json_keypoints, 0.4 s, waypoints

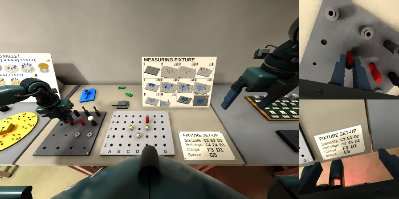R 332 -306 242, 0 0 -100, 0 -100 0, 110. L 403 412 52, 0 0 -100, 26 -97 0, 15. Base. Head 0 44. Camera 111 0 480, 72 0 -69, 0 -100 0
{"right": {"points": [331.7, -305.8, 362.4, 332.2, -241.2, 242.2, 332.2, -371.2, 242.7]}, "left": {"points": [402.7, 412.1, 171.9, 407.0, 395.1, 51.9, 398.1, 428.6, 51.8]}, "base": [0.0, 0.0, 0.000], "head": [0.000, 0.767]}

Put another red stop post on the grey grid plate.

{"right": {"points": [331.8, -305.6, 362.6, 332.3, -241.0, 242.4, 332.3, -371.0, 242.9]}, "left": {"points": [402.8, 398.1, 221.0, 405.1, 388.1, 101.0, 400.0, 407.5, 101.0]}}
